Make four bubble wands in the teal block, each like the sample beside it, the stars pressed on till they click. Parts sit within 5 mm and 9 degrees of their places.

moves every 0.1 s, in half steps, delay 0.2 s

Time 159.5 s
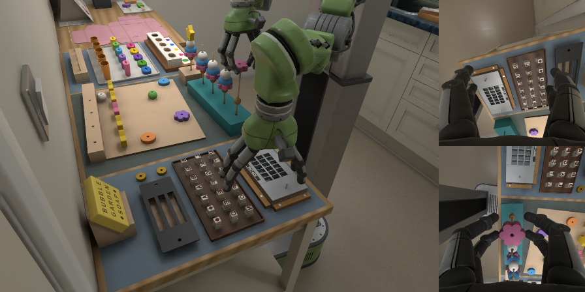C539 R515588448507599488413500451042t518471646i518529647m482531647r482469647e529559523 L521605360500600500401500484126t518574647i518426647m482426647r482574647e558559425

R504510499r500517496
R502514500m500483496
R501524504r500518496
R499532506m500482496
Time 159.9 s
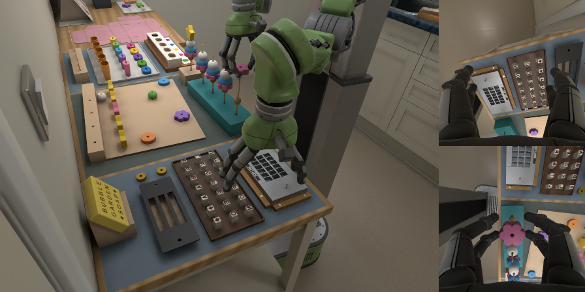C539 R516590447507599488413500451042t518471646i518529647m482531647r482469647e529561522 L521605360500600500401500484126t518574647i518426647m482426647r482574647e558559425

R499546506
R499558508r500519496
R499564508m500481496r500519495
R499560508
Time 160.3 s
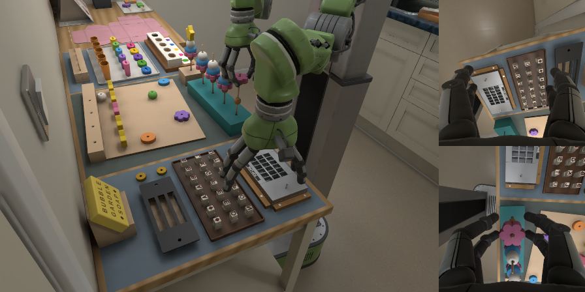C539 R515598448507599488413500451042t518471646i518529647m482531647r482469647e529567523 L521605360500600500401500484126t518574647i518426647m482426647r482574647e558559425

R499546506m500480495r500519495
R499528504498500500500r500520495
R502514502
Rm500479494r500520494
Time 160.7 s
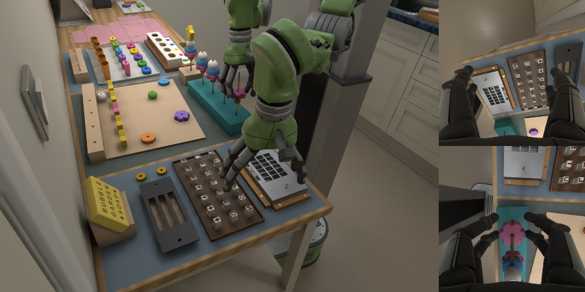C539 R515610449507599488413500451042t518471646i518529647m482531647r482469647e530573526 L521605360500600500401500484126t518574647i518426647m482426647r482574647e558559425

Rr500521494
hold
Rt500496501i500504500m500482495r500518495
Rt500491500i500510500m500488496r500511496
Rt500488500i500513500m500494497r500505497
Rt500491500m500496498r500503498
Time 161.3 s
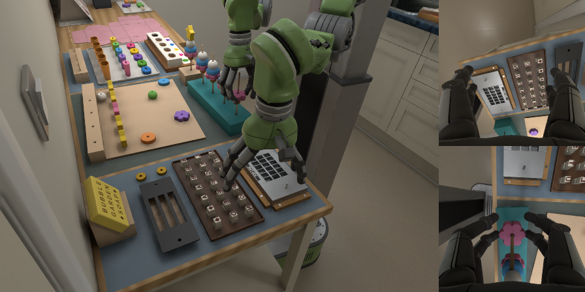C539 R515611449507599487413500451043t519470646i518529647m482531647r482469647e530574527 L521605360500600500401500484126t518574647i518426647m482426647r482574647e558559425

Rm500498499r500502499
Rm500500499r500500499
Rm500502500r500499500
Rm500503500r500497500
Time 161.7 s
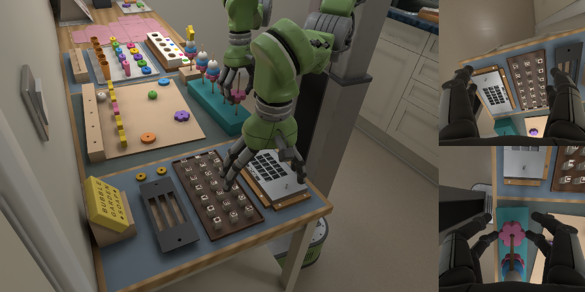C539 R515611449507599487413500451068t519458647i518542647m482532645r482467645e530574527 L521605360500600500401500484126t518574647i518426647m482426647r482574647e558559425

Rm500505501r500496501
Rm500507501r500493501
Rm500507501r500493501
hold
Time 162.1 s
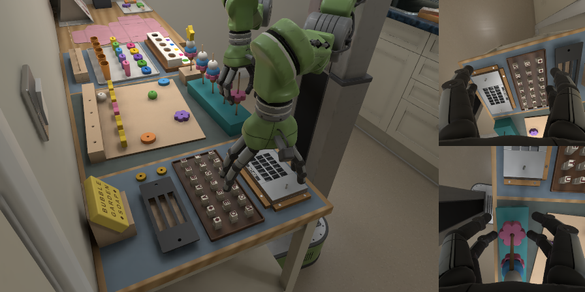C539 R515611449507599487413500451068t519458647i518542647m482536646r482464646e530574527 L521605360500600500401500484126t518574647i518426647m482426647r482574647e558559425

R502498502
hold
R500496502
hold
R502494502
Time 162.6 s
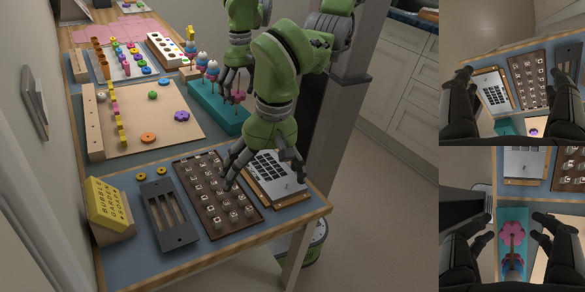C539 R515611449507599487413500451068t519458647i518542647m482542647r482458646e530574527 L521605360500600500401500484126t518574647i518426647m482426647r482574647e558559425

R502476502
R502456502
R502434502
R500418502
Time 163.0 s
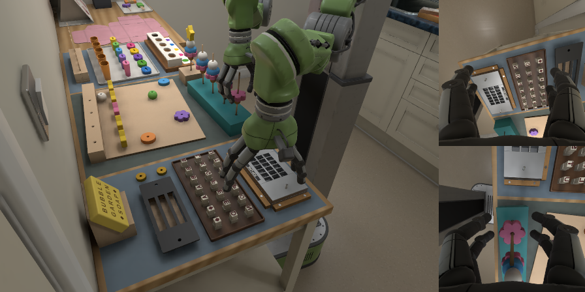C539 R515608449507599487413500451068t519458647i518542647m482542647r482458646e530573527 L521605360500600500401500484126t518574647i518426647m482426647r482574647e558559425

R495422503
R489438504
R474460510502496500500
R455476516502490500500e496458501
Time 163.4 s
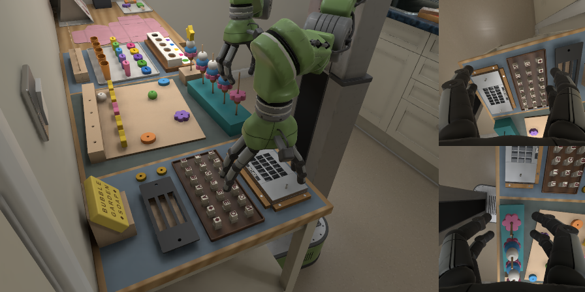C539 R515593449507599487413500451068t519458647i518542647m482542647r482458646e529565524 L521605360500600500401500484126t518574647i518426647m482426647r482574647e558559425

R430484522502484502500e496456501
R413486529501480504500
R403490538501478504500
R404498546503478505500
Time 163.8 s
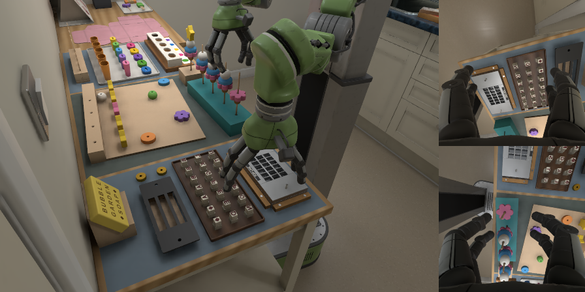C539 R505587452508599489417500445068t519458647i518542647m482542647r482458646e528556523 L521605360500600500401500484126t518574647i518426647m482426647r482574647e558559425

R412514558503476505500
R421528567503476507500
R432540575503476507500
R442548578503478505500
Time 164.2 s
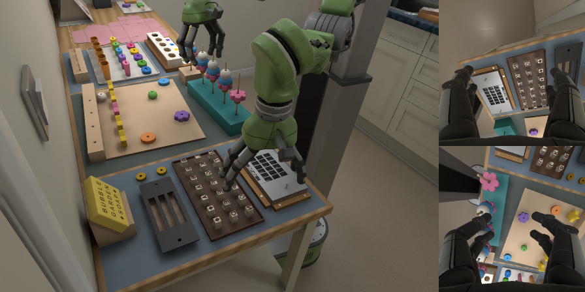C539 R485587461508599491427500432068t519458647i518542647m482542647r482458646e526551523 L521605360500600500401500484126t518574647i518426647m482426647r482574647e558559425

R450554579503478505500
R452556580503478507500
R451556582503478507500
R451556582503478505500
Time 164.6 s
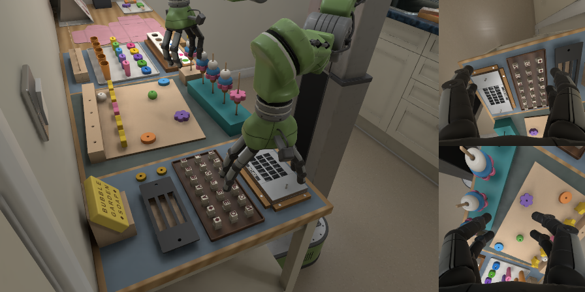C539 R471596477506600494440499420068t519458647i518542647m482542647r482458646e527554526 L521605360500600500401500484126t518574647i518426647m482426647r482574647e558559425

R452556580503478505500
R450554579503478505500
R450556579503480505500e490510500
R452554578503480505500
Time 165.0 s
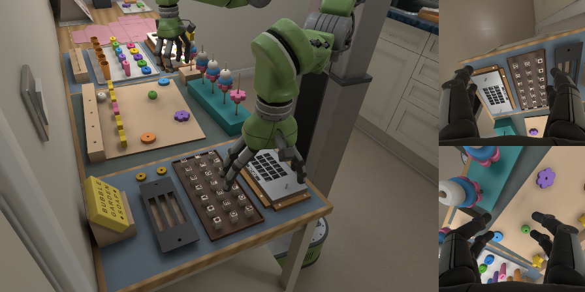C539 R461608494505600496453499412068t519458647i518542647m482542647r482458646e527558527 L521605360500600500401500484126t518574647i518426647m482426647r482574647e558559425

R457548572503480505500
R463540561503484505500
R475530543503488505500
R486518526
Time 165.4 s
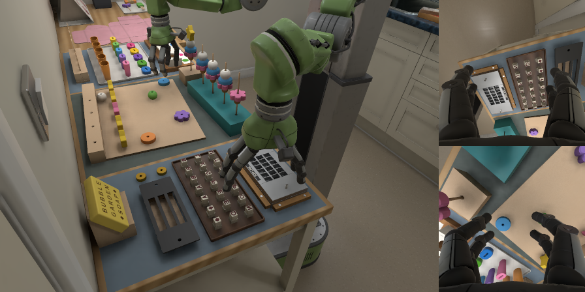C539 R450620510503600498467499405068t519458647i518542647m482542647r482458646e524560527 L521605360500600500401500484126t518574647i518426647m482426647r482574647e558559425

R494508511
R499502504500498502500
hold
hold
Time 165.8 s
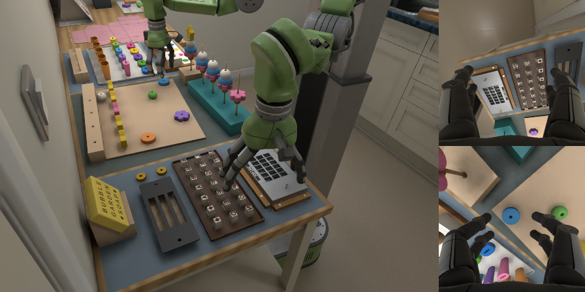C539 R446624516502600500473500404068t519458647i518542647m482542647r482458646e522561527 L521605360500600500401500484126t518574647i518426647m482426647r482574647e558559425

R502514502502512502500t500503500i500497500m500497500r500503500
R503530505502522502500t500508500i500492500m500492500r500508500
R503540505502520502500t500512500i500488500m500488500r500512500
R504540503500512502500t500502500i500497500m500497500r500504500
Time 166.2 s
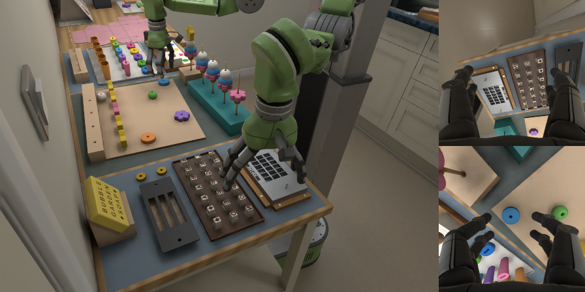C539 R446625517501600500470500404067t519458647i518542647m482542647r482458646e522562527 L521605360500600500401500484126t518574647i518426647m482426647r482574647e558559425

R504534501500506500500t500506499i500491499m500491499r500509499
R502524500t500504500i500496500m500496500r500504500
R502512500t500504499i500495499m500496499r500504499
Rt500501500i500499500m500499500r500500501
